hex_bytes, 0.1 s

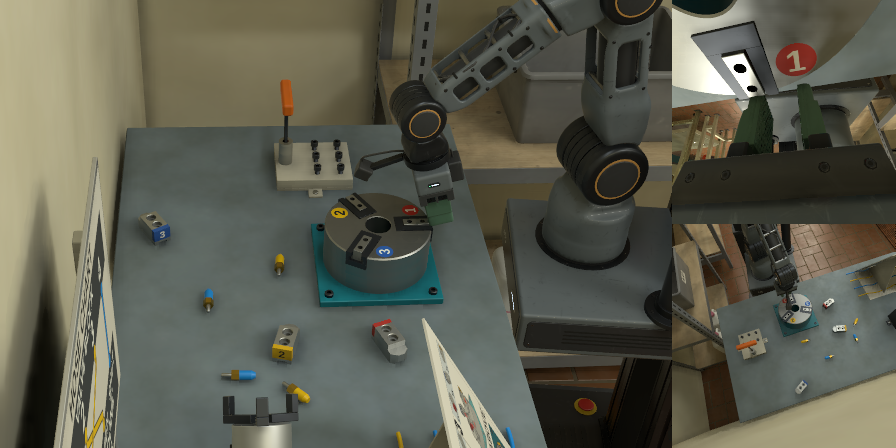R 208 1065 1371, 26 97 2, -9 0 100, 27. Base. Camera 1162, 3 63 78, 100 -5 0

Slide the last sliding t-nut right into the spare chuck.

7EA7FC7DE80A8197DBB7D800800800
